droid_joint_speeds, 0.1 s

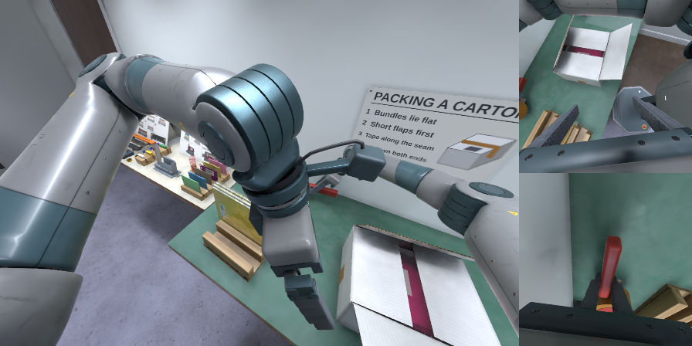R joints 81 26 -93 57 -76 58 134, 821 -139 60, 20 42 -89, -94 32 -5, 22. L joints 109 17 -71 140 -75 75 43, 300 -51 339, 3 -37 -93, -100 -9 0, 128. Torso joints 695. Base. Camera 144 13 635, 79 13 -60, 16 -99 0

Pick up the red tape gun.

[0.15, 0.18, -0.09, 0.39, -0.22, 0.00, 0.03, 1.00, 0.00, 0.01, 0.00, 0.00, 0.00, 0.00, -0.01, 0.00, -0.001, 0.000, 0.000, 0.00]
